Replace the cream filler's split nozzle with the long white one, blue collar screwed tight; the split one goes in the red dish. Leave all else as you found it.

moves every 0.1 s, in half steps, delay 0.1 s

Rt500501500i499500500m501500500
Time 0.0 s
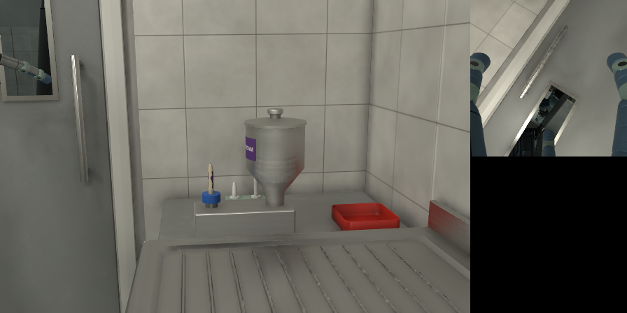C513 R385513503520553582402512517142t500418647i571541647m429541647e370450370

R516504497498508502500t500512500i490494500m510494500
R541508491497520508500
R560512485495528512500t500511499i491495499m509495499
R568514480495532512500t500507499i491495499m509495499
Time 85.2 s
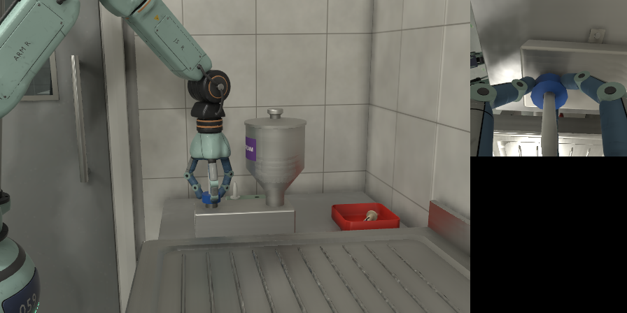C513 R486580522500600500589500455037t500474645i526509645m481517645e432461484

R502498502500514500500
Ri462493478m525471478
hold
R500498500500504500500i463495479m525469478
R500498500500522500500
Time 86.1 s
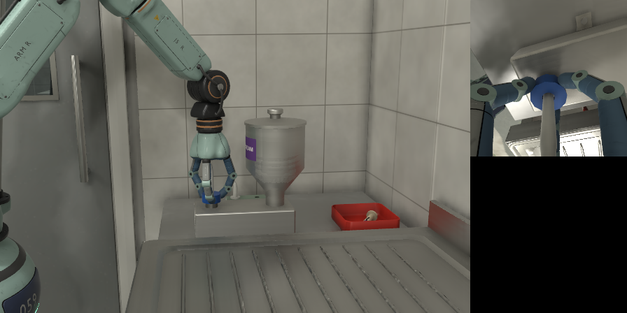C513 R486580523500600500570500429036t500474645i524506644m481520645e432461484

Rt501524487i462504480m521462477
Rt501525487i462506481m520460477
hold
R496496498500504500500t501519491i469505487m522468480
R496496496500498500500t500507498i489501497m507488497
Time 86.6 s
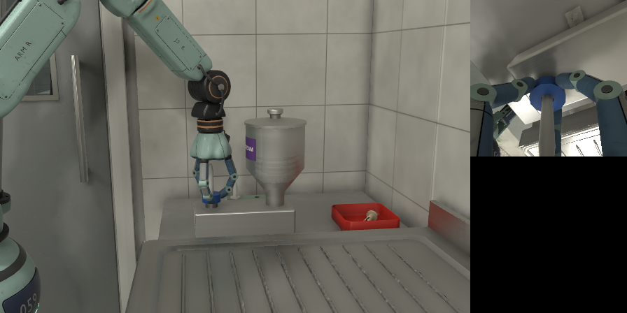C513 R487580523500600500564500423036t500474645i523504644m482521645e432461484

R496498498500492500500t500499500i501500500m499500500
R498498498500484500500t500497500i502502500m497501500
R498498498500478500500t500495500i503503500m495502500
R498498498500480500500t500493501i506508501m493500501
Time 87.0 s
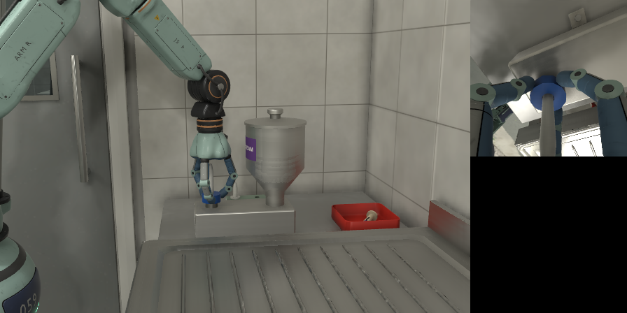C513 R486579523500600500573500432043t500470645i527506645m479523645e432461484

R498494498500484500500t500493501i507509501m492497501
R498472500500490500500t500497501i503510501m493496501
R496446500i500506501m495496501
R494424499
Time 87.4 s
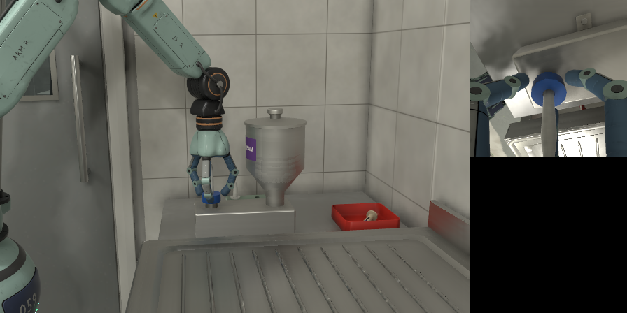C513 R486575523500600500578500438054t500465646i532515646m472520646e429458482

R494412499502500500500
R490404499506500501500i499501500
R482406496510498499500t500494500i505504500m495502500
R474426494521496494500t500482500i515509500m485508500
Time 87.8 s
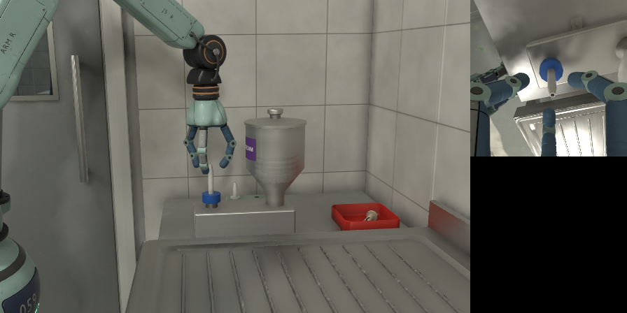C513 R484553522501600505579502438056t500464647i531518646m469518647e419451475

R466452493529496488500t500477500i519511500m481511500
R464468493531496485500t500483500
R462474495532496481500
R460476495530498477500
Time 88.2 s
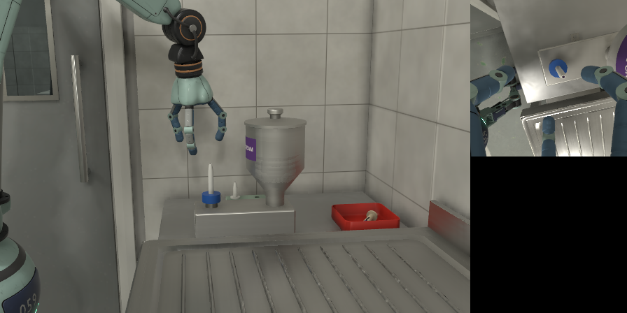C513 R477546522510596524581507441096t500443647i548528647m452528647e403444464

R460476495528498474500
R460476495525498472500m499500500
R460476495521500472500
R466480495516500475500
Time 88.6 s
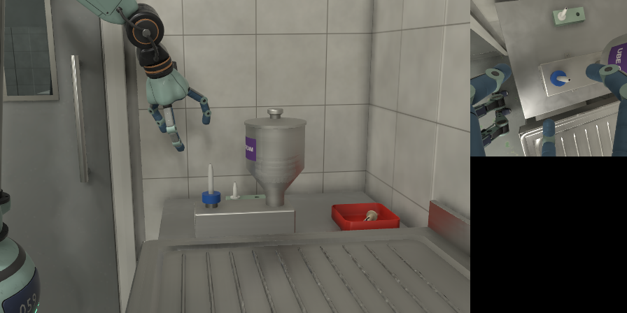C513 R469540521528586543582502443099t500442647i550529646m450529647e386442454

R474486496510500481500
R486492499505500488500
hold
hold
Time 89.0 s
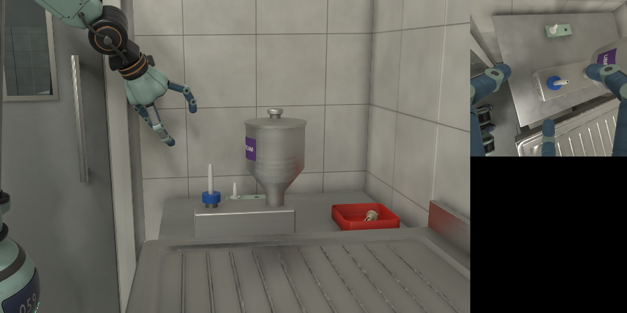C513 R465537520538578549582495443099t500442647i550529646m450529647e379442449

hold
hold
hold
R500502500
hold
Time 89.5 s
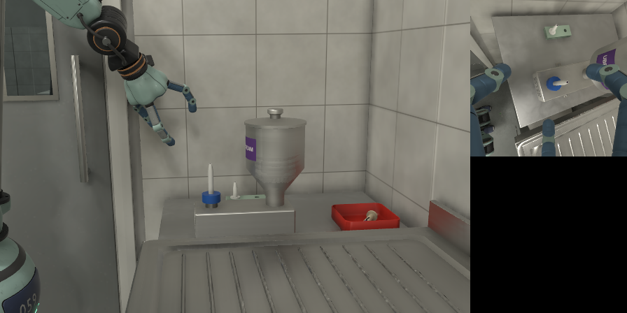C513 R465537520538579549582495443099t500442647i550529646m450529647e379442449

hold
hold
hold
hold
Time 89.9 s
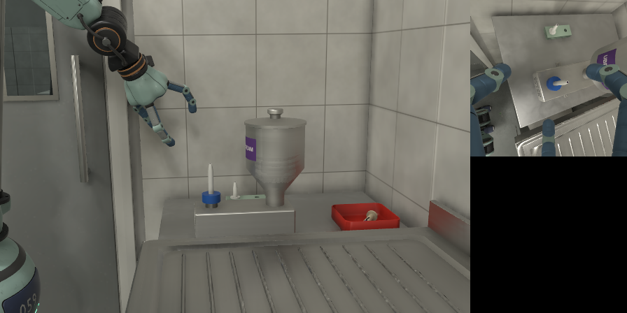C513 R465537520538579549582496443099t500442647i550529646m450529647e379442449

hold
hold
hold
hold
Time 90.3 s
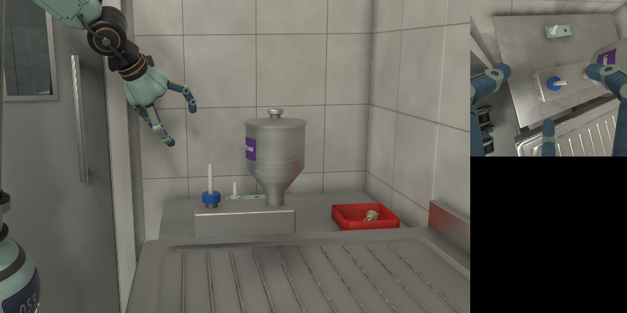C513 R465537520538579549582496443099t500442647i550529646m450529647e379442449

done
